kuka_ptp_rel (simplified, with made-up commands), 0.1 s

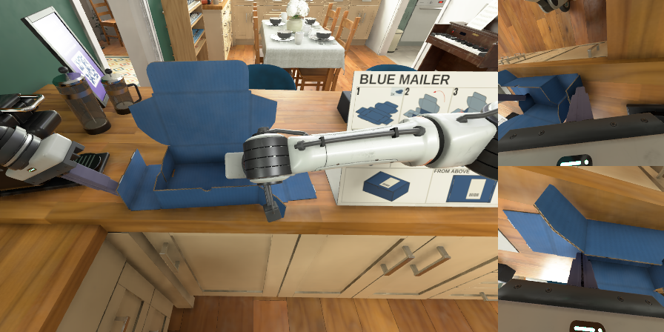R joints 89 19 -98 111 45 -84 94, 527 -16 39, 66 4 -75, -6 100 0, 2. L joints 95 80 -98 108 109 -63 23, 454 307 46, 23 -44 -87, 5 90 -44, 0. Torso joints 390. Base. Head 0 45. Camera 150 0 426, 71 0 -71, 0 -100 0

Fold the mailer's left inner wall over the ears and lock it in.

R: GRIP(0.0)
L: PTP_REL {A1 -1.03, A2 -0.12, A3 -0.37, A4 -0.23, A5 -0.30, A6 1.19, A7 -0.56}
